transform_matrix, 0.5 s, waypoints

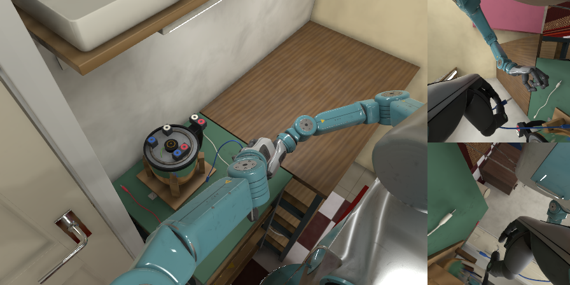R 441 -26 127, 71 66 -24, -68 73 0, 13, tips 17 27 107, 18 66 108, 6 44 74. L 417 25 297, 69 -14 -71, 17 98 -3, 0, tips 18 -37 106, 19 -53 108, 7 -45 62. Base. Camera 180 386 911, 40 -44 -80, -73 -68 0
right matrix: -0.179 -0.682 0.709 0.441 -0.165 0.732 0.661 -0.026 -0.970 0.001 -0.243 0.127; gripper: 0.013; thumb: 0.017 0.027 0.107; index: 0.018 0.066 0.108; middle: 0.006 0.044 0.074
left matrix: -0.703 0.171 0.690 0.417 0.099 0.985 -0.144 0.025 -0.705 -0.033 -0.709 0.297; gripper: 0.000; thumb: 0.018 -0.037 0.106; index: 0.019 -0.053 0.108; middle: 0.007 -0.045 0.062
base: 0.000 0.000 0.000

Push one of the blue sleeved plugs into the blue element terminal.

right matrix: -0.179 -0.681 0.710 0.441 -0.165 0.732 0.661 -0.026 -0.970 0.001 -0.244 0.126; thumb: 0.018 0.027 0.107; index: 0.018 0.067 0.108
left matrix: -0.679 0.211 0.703 0.415 0.145 0.977 -0.154 0.029 -0.720 -0.003 -0.694 0.301; thumb: 0.019 -0.048 0.100; index: 0.022 -0.041 0.099; middle: 0.006 -0.045 0.062
